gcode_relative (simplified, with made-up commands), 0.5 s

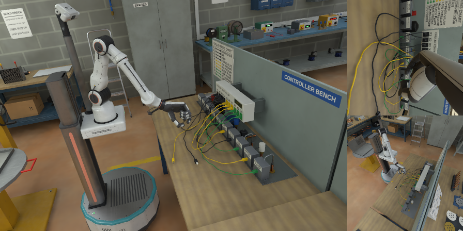R 573 -296 137, 37 -62 -69, 85 52 -1, 11, tips 24 44 155, 25 90 157, 9 62 106, -14 57 93, -30 55 85. Base. Camera 284 -1569 912, 14 87 -47, 97 -22 -11

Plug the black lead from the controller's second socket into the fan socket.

G91 G1 X-3.9 Y-116.8 Z-15.6 A1.6 B0.4 C-15.0 S10.6
